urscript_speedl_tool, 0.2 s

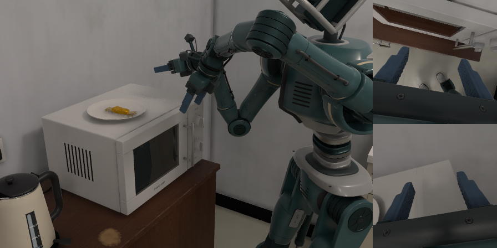R -84 387 1478, -78 30 55, 58 0 82, 66. L 14 428 1187, -38 89 25, 53 -1 85, 77. Camera 712, 0 38 92, 100 0 0

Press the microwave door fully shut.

speedl(in_tool([0.000, 0.000, 0.000, 0.00, 0.00, 0.00]), a=5) # right
rq_move(102) # right
speedl(in_tool([-0.004, -0.012, -0.036, 0.00, 0.00, 0.00]), a=5) # left
rq_move(77) # left
